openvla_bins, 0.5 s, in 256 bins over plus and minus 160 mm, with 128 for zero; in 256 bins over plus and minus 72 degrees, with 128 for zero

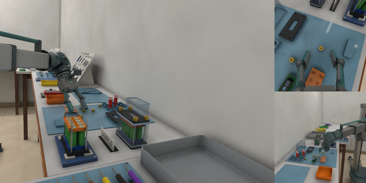R -251 68 799, 45 87 -19, -56 11 -82, 57. Base. Camera 1086, 9 -98 -19

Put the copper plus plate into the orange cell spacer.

112 118 146 145 144 153 150 128 128 128
